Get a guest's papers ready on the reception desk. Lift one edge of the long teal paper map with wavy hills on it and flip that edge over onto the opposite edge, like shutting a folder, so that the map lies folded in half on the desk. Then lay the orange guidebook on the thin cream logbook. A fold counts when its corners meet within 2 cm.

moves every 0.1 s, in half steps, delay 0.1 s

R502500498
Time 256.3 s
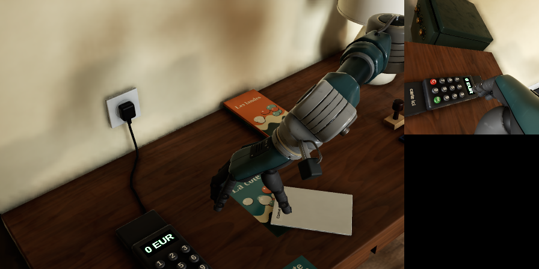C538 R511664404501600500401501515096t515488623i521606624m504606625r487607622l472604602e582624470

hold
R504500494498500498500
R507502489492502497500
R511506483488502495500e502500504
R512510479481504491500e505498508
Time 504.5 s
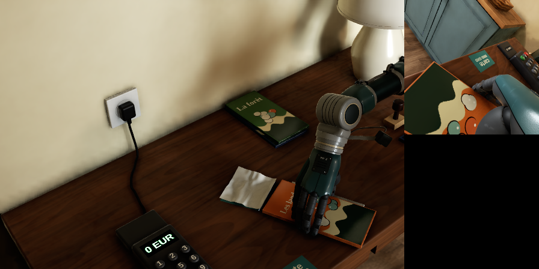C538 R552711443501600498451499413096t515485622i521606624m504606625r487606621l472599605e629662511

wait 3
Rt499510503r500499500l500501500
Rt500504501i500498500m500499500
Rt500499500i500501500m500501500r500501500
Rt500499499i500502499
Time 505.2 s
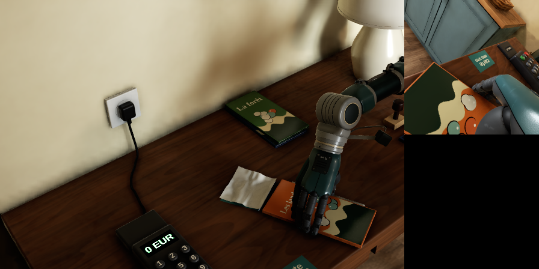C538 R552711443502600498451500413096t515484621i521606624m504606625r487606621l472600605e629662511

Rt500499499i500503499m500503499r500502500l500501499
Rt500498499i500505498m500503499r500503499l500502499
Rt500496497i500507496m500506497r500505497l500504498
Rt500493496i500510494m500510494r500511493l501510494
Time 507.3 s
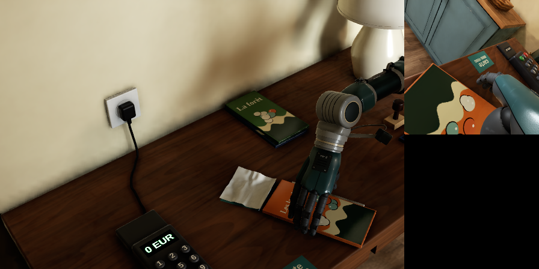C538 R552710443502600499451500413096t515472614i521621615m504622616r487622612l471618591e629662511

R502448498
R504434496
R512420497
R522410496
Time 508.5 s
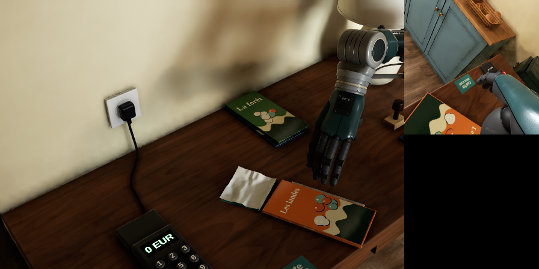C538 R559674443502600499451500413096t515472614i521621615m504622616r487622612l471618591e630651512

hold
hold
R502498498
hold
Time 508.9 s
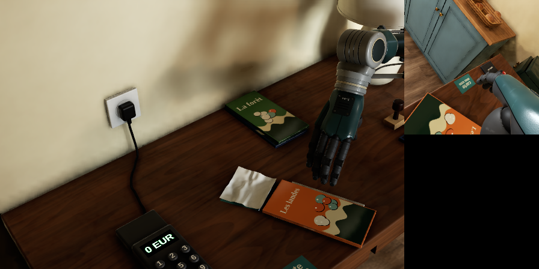C538 R559675443502600499451500413096t515472614i521621615m504622616r487622612l471618591e630651512

hold
hold
hold
hold
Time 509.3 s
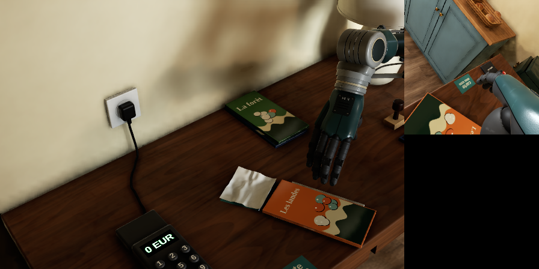C538 R559674443502600499451500413096t515472614i521621615m504622616r487622612l471618591e630651512

done
